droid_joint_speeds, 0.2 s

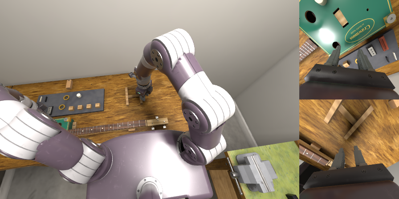R joints -25 23 34 96 0 28 152, 396 -31 108, 0 0 -100, 80 -60 0, 31. L joints 50 34 29 82 -1 35 -96, 335 517 96, -1 -1 -100, 72 69 -2, 52. Torso joints 798. Base. Camera 7 -6 786, 47 -7 -88, -14 -99 0

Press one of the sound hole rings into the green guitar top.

[0.00, -0.01, 0.00, 0.01, 0.00, 0.00, 0.00, 0.67, -0.42, 0.40, -0.23, -0.50, -0.01, 0.30, 1.64, 0.45, 0.000, 0.000, 0.000, 0.00]
